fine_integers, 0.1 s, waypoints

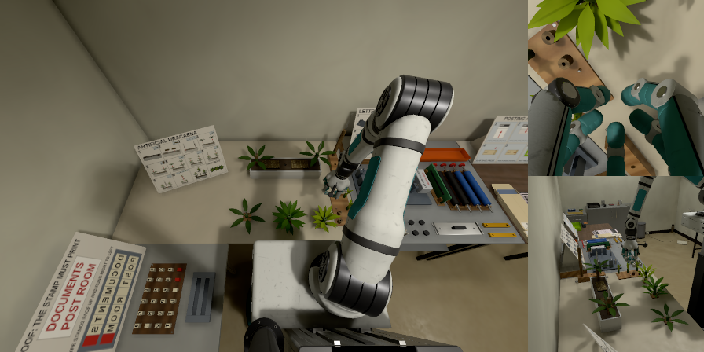R 484 -148 174, 0 0 -100, 100 7 0, 28, tips 0 -22 147, 21 -7 146, 13 18 147, -13 17 147, -21 -7 146. Base. Head 0 57. Camera 12 186 1049, 54 0 -84, 0 -100 0
48413,-14841,17373,-21424,-22959,4,2798,0,-2228,14693,2084,-683,14620,1312,1771,14667,-1275,1749,14678,-2062,-675,14633,0,0,0,-8,10004

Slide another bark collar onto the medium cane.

45408,-20838,13373,-21366,-23042,55,2798,0,-2324,14704,2120,-675,14619,1296,1852,14673,-1262,1746,14681,-2048,-679,14636,-15,-3,5,23,10002
